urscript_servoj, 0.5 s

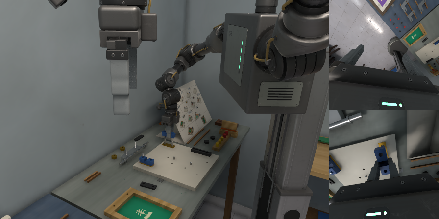R joints 45 62 -86 114 -62 -33 -16, 315 -385 89, 0 0 -100, -52 -85 0, 23. L joints -15 139 16 104 -69 44 127, 428 478 586, 0 0 -100, 0 -100 0, 110. Torso joints 928. Base. Camera 381 856 703, -3 -93 -36, -100 2 2
servoj([0.7774, 1.0867, -1.4979, 1.9972, -1.0851, -0.5703, -0.2750]) # right
rq_move(201) # right
servoj([-0.2597, 2.4314, 0.2774, 1.8211, -1.2116, 0.7642, 2.2091]) # left
rq_move(0) # left
set_torso([0.928])
set_base([0.000, 0.000, 0.0000])

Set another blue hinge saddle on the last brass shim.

servoj([0.7662, 1.0866, -1.4991, 1.9863, -1.0677, -0.5733, -0.2911]) # right
rq_move(254) # right
servoj([-0.2583, 2.4313, 0.2779, 1.8230, -1.2120, 0.7640, 2.2104]) # left
set_base([0.000, 0.000, 0.0001])
